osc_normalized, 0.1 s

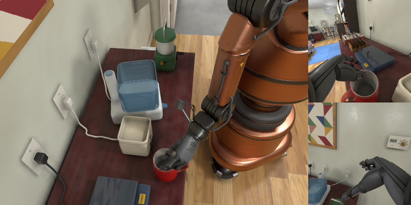R 423 -74 468, 29 69 -66, 95 -14 27, 81, tips 13 -10 103, 18 89 104, 3 90 105, -11 90 102. L 423 556 120, 67 4 -74, 0 -100 -6, 6, tips 14 -39 104, 17 -76 105, 4 -41 105, -11 -49 102. Camera 370 877 803, 14 -60 -79, -99 -15 -5

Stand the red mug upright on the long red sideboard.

[0.000, 0.000, 0.000, 0.000, 0.000, 0.000, -1.00, 0.000, 0.000, 0.000, 0.000, 0.000, 0.000, 0.000, 0.000, 0.000, 0.000, 0.000, 0.000, 0.000, 0.000, 0.000, 0.000, 0.000, 0.000, 0.84, 0.000, 0.000, 0.000, 0.000, 0.014, -0.001, 0.000, 0.000, 0.000, 0.000, 0.009, 0.000]
